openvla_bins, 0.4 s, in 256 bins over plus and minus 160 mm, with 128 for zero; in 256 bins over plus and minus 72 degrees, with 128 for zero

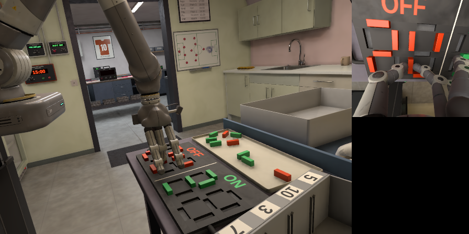R -53 128 737, 13 97 20, 36 14 -92, 10, tips 0 -17 176, 30 110 168, 0 16 178, -30 113 167. Camera 337, -11 -96 -24

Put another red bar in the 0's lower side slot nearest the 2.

128 122 126 129 128 129 30 128 124 128 128 128 128 128 132 128 128 128 129
